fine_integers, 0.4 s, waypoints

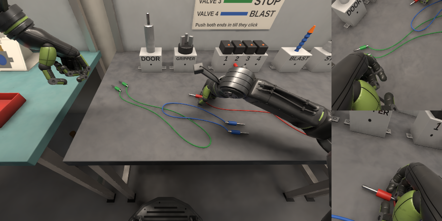R 504 -140 -5, 11 32 -94, 94 -34 0, 7, tips 18 31 105, 18 63 107, 6 43 74, -10 41 66, -21 39 59. L 397 253 155, -46 -10 -88, -76 55 34, 12, tips 17 -27 106, 18 -66 108, 6 -43 74, -10 -40 66, -22 -39 60. Base. Head 0 49. Camera 100 1 391, 65 0 -76, 0 -100 0
50402,-14022,-464,-23876,-16722,-4077,669,1761,3122,10550,1785,6283,10700,625,4299,7385,-956,4069,6560,-2112,3924,5946,39654,25273,15517,12901,-23322,-1982,1228,1719,-2747,10633,1777,-6612,10791,610,-4337,7440,-984,-4014,6627,-2156,-3935,5982,0,0,0,-3,8559

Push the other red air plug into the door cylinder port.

50405,-14047,-505,-23879,-16743,-4087,26,1893,4197,10127,2030,5084,10222,627,4299,7040,-954,4065,6234,-2071,3902,5693,39693,25370,15493,13060,-23306,-1900,1273,1726,-2701,10681,1774,-6623,10797,609,-4338,7452,-973,-3975,6658,-2101,-3863,6006,-44,-28,-2,-177,8434
